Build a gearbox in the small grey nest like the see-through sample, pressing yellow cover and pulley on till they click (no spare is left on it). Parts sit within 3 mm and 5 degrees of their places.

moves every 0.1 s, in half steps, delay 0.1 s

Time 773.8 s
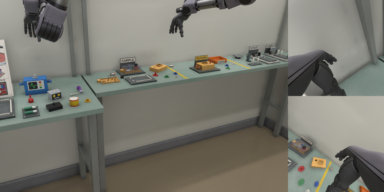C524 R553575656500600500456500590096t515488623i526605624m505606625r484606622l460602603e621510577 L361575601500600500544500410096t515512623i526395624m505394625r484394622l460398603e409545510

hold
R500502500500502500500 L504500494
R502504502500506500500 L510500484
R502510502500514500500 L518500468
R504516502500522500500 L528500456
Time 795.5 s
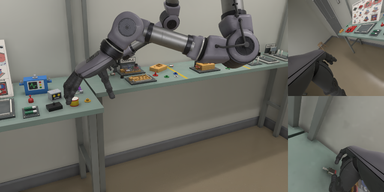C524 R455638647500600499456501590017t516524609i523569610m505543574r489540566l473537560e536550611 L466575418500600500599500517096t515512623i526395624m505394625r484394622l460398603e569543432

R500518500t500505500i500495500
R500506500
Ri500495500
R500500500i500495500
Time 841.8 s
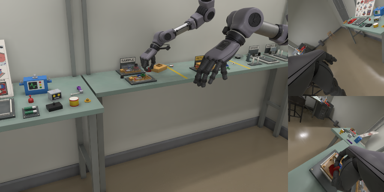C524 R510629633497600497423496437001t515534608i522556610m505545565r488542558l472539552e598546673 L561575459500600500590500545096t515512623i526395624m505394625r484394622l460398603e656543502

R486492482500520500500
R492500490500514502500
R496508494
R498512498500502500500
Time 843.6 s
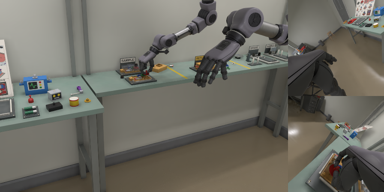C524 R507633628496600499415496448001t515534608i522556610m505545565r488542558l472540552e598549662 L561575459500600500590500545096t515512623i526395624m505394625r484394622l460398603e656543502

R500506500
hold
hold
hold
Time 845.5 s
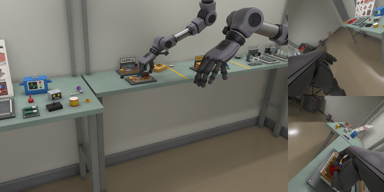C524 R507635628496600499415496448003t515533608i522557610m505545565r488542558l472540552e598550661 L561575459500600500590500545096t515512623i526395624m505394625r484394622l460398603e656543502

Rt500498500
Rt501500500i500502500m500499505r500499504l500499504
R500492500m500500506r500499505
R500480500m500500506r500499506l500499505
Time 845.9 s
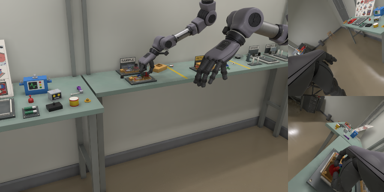C524 R507635628496600499415496448007t515531608i522560610m505544566r488541558l472539552e598550661 L561575459500600500590500545096t515512623i526395624m505394625r484394622l460398603e656543502

R502474502m500500505r500499505l500499504
R500472500
R498480500m500499502l500499502
Rl500500501
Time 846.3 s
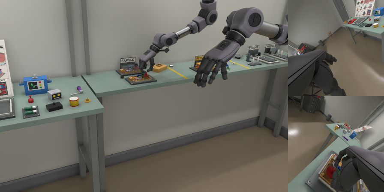C524 R507630628496600499414496448006t515531608i522561610m505544573r489540565l473538558e599549663 L561575459500600500590500545096t515512623i526395624m505394625r484394622l460398603e656543502

hold
R502500500
hold
R500500500t500499502i500502502m500500501
Rt499492510i501512511m500502514
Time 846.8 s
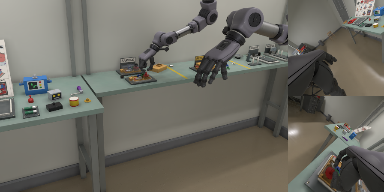C524 R507629629496600499415496448006t515531608i522561610m505543574r489540566l473538559e600549663 L561575459500600500590500545096t515512623i526395624m505394625r484394622l460398603e656543502

Rt499477516i502529516m500513534
Rt500464513i503538511m500543547
Rt501467505i503531502m500554535
Rm500549516
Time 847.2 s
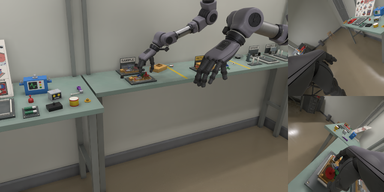C524 R507629629496600499415496448064t515503625i525596626m505568618r489540566l473538559e600549663 L561575459500600500590500545096t515512623i526395624m505394625r484394622l460398603e656543502

Rt500490498m500527502
Ri500502500
hold
hold
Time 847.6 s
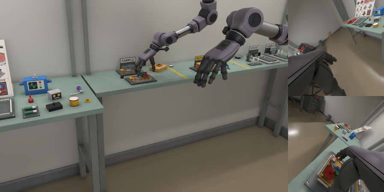C524 R507629629496600499415496448096t515488623i526606624m505606625r489540566l473538559e600549663 L561575459500600500590500545096t515512623i526395624m505394625r484394622l460398603e656543502

hold
hold
R502488502500502500500t500508502i500497501m500497500
R506478512500506500500t500512502i499494501m500494500
R515480540500524498500t500514501i499491501m500491500
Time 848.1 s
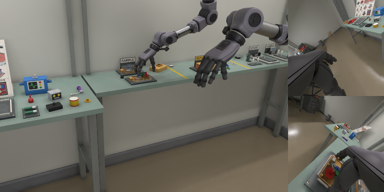C524 R507628629496600499414496449096t515489623i526605624m505606625r489540566l473538559e600548664 L561575459500600500590500545096t515512623i526395624m505394625r484394622l460398603e656543502

R527488568500544498500t500512500i499491500m500490500
R537490587500556498500t500510500i499491500m500489500
R541490595500562498500t500510500i499490500m500489500
R543490599500566500500t500508500i499490500m500489500
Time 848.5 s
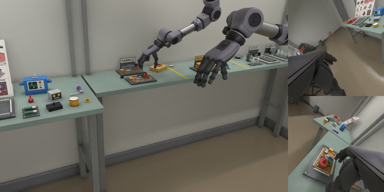C524 R513624642498600500403498475073t515505624i525593625m505594625r489540566l473538559e607544671 L561575459500600500590500545096t515512623i526395624m505394625r484394622l460398603e656543502

R543490599500566500500t500507500i499489500m500489500
R543490599500564498500i499489500m500489500
R539490595500562498500t500503500i500495500m500495500
R535492585500556498500t500503500i500496500m500496500
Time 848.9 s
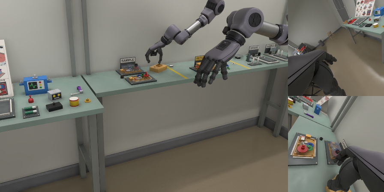C524 R522622663499600500403499524051t515514624i523580626m505580625r489540566l473538559e614535683 L561575459500600500590500545096t515512623i526395624m505394625r484394622l460398603e656543502

R529494568502546498500t500503500i500498500m500498500
R519500548502532498500t500503500i500497500m500497500
R514506532500522500500t501515497i499491498m500492498r500501498l500500498
R508510516500512500500t500502500i500499500m500499500r500500501l500500501
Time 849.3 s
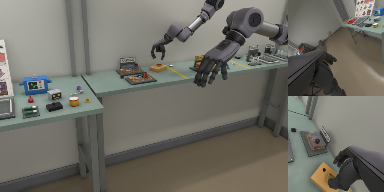C524 R528620679500600500417500556043t515517624i523576626m505576625r489540566l473538559e614530689 L561575459500600500590500545096t515512623i526395624m505394625r484394622l460398603e656543502

R502512506t500498500i500502500m500502500r500500501l500500501
R500510502t499493501m500504501
R500506500
hold
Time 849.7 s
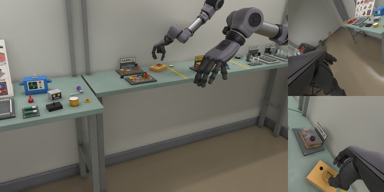C524 R529623681500600500420500560040t515520624i523575625m505575625r489540566l473538560e614530689 L561575459500600500590500545096t515512623i526395624m505394625r484394622l460398603e656543502

hold
hold
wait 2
R502514500
R504530498500502500500
